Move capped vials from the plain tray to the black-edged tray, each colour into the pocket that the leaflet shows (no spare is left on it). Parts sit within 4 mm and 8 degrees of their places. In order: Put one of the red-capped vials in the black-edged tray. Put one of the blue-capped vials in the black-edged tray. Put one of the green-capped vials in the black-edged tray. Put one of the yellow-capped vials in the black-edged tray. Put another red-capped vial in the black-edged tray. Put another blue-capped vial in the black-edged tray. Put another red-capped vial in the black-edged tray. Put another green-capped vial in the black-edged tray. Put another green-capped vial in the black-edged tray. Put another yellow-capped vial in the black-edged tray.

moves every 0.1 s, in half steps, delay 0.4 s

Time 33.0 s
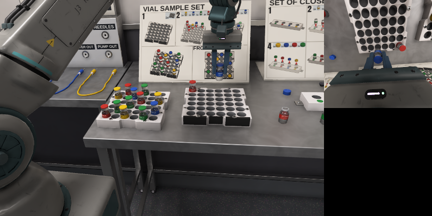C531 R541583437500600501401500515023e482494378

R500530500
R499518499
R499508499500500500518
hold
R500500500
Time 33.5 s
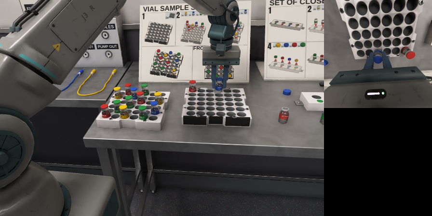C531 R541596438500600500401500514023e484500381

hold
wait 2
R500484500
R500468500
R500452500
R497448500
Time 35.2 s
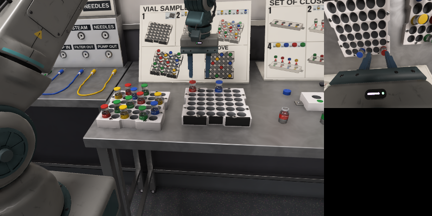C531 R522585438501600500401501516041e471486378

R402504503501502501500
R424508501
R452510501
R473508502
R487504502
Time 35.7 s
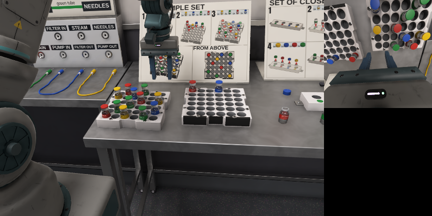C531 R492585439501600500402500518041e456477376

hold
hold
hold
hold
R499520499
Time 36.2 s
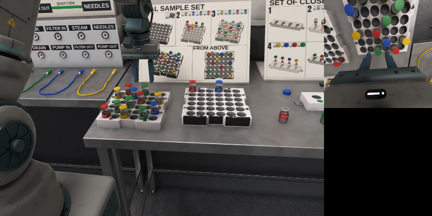C531 R480587439500600501402500518041e451475375

R500540497
R501548499497500500500
R500542500
R499528501
R500516500501500499460
hold
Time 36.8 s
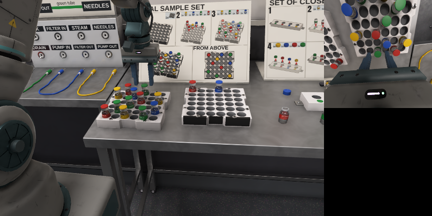C531 R480591439500600501402500518041e451477377

hold
hold
hold
hold
R500484500
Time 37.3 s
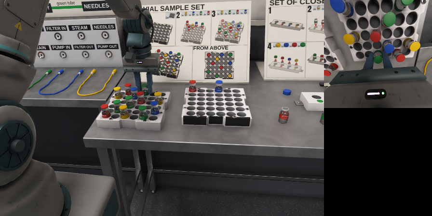C531 R480598439500600500402500518025e452480380

R500466500
R500444500
R503436500
R517440500
R538452498
R565470496
R582484496499498501500
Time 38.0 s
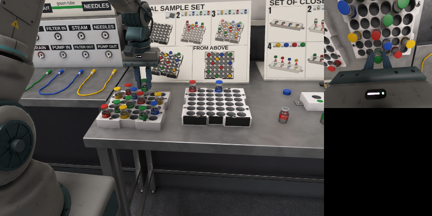C531 R480591439500600500402500518023e451477377

R593496496
R599500496500498500500
R602500496e544526512
R602500496
R599500496
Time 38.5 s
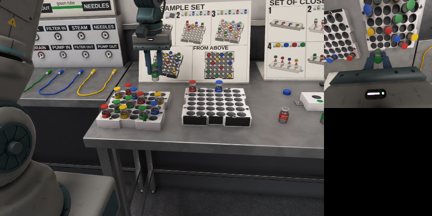C531 R492580439500600500402500518023e455475373

R600500494501498499500
R600500494
R602500496500498500500
R600502497
R598502497
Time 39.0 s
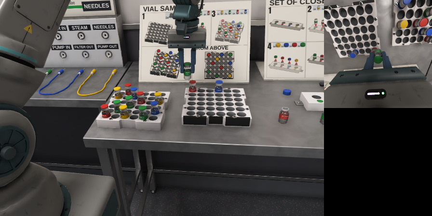C531 R516580437500600500401500517023e468483376

R585506496501498499500
R568512496
R544514498
R524510498
R510504498
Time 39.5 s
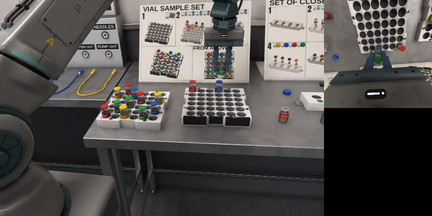C531 R545580436500600500401500515023e484495378

hold
hold
hold
hold
R499522499
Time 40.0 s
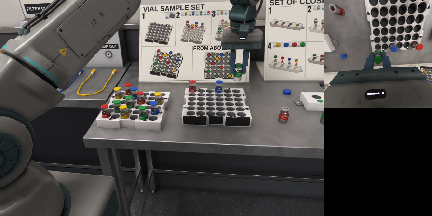C531 R555583435500600500401500515023e491503378

R499546499
R500558500
R500552500
R500542500
R499532499
R500518500
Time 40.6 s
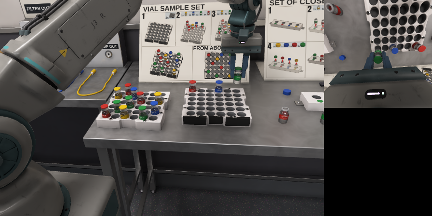C531 R555587435500600500401500515023e492505379

R500506500500500500518
hold
hold
R500500500
hold
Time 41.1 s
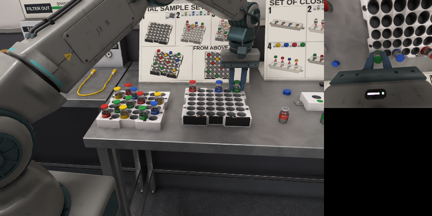C531 R555597435500600500401500515023e493509380

hold
R500484500
R500468500
R500452500
R497448500
R482460496500502500500
R463476492
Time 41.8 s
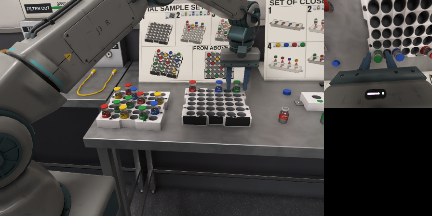C531 R555596435500600500401500515041e493509380

R438486487
R419488483
R406492481500502500500
R402496480
R401500479499502501500
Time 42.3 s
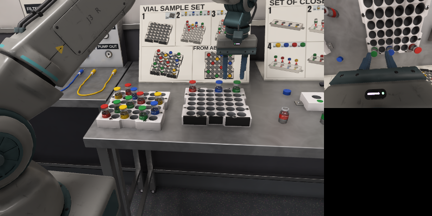C531 R550586434500600500401500515041e489501378

R401500479
R399500480
R399498480
R401498479500502500500
R405500480
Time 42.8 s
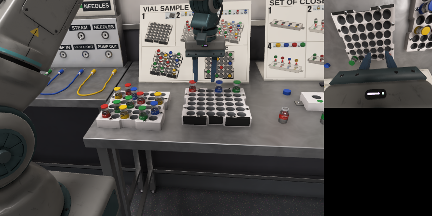C531 R525585429500600500401500517041e474484374

R416506483499502501500
R433510488e465484493
R457510492e476492499
R474506495
hold
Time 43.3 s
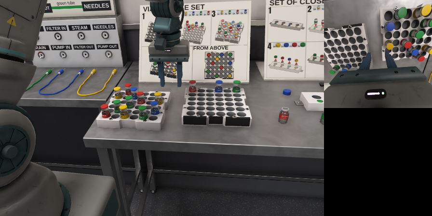C531 R500585424501600500402501518041e460473368

hold
R500500500
hold
hold
R500522500
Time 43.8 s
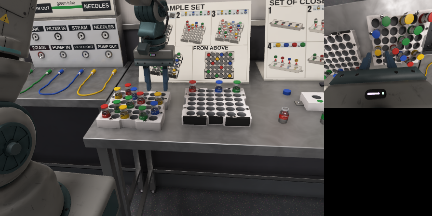C531 R491587423500600500402500518041e455470367

R500542500
R500550503501500501500
R500542503
R500528500
R501516499501500499460
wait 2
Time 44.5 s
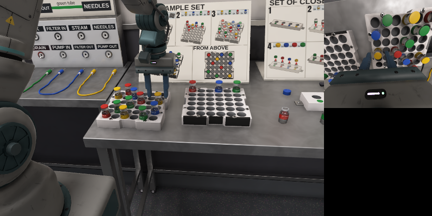C531 R491594423499600500402499518041e457473371

R500500500
hold
hold
R500484500
R500466500
R500446500
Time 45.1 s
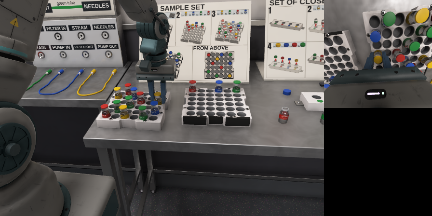C531 R491598423500600501402500518023e458475372

R503436500
R517440503
R537452508
R560470513499498501500
R578484517
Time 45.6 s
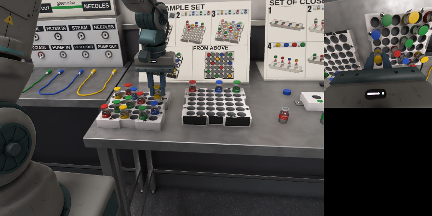C531 R491590423500600501402500518023e456472369

R589496520500498500500
R595500520
R596502521499498499500
R595502520
R581506517501498499500
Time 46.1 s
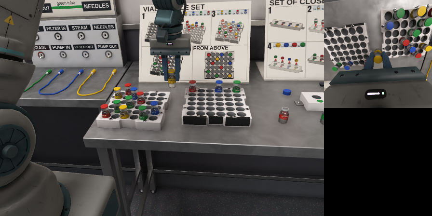C531 R505580426499600500402499517023e460472367

R565510513501498499500
R541512509
R524510507
hold
R503500500
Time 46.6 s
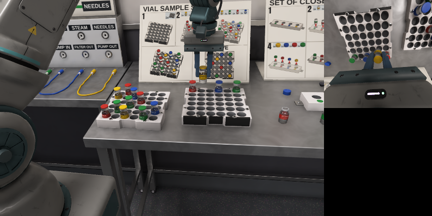C531 R529581430500600500401500516023e473482373

hold
hold
hold
R500522500
R499546501500498500500
R500558500
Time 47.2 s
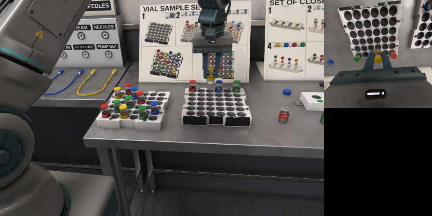C531 R533583431500600500401500515023e477486375

R500552500
R499542499
R500532500
R500518500
R500508500503500500518
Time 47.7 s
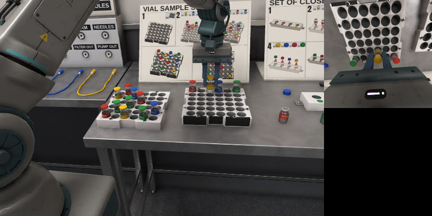C531 R533592432500600500401500514023e478489377

hold
R500500500500500500500
hold
R500500500
hold
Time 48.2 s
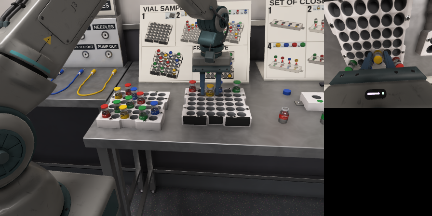C531 R533598431500600501401500514041e480492379

hold
R500484500
R500466500
R500450500
R497448500
R483460497
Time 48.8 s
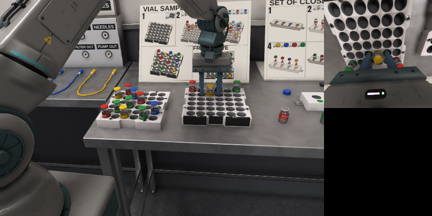C531 R533598432500600501401500514041e480492379

R462478493500502500500
R435486492
R415490490500502500500
R402494489
R398498487499502501500
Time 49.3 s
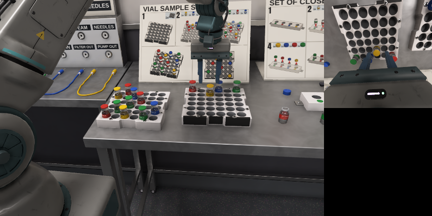C531 R531587431500600501401500515041e477487376

R397498489
R397500489500502500500e442468485
R395500487500502500500e440470484
R398500487
R414504488499502501500
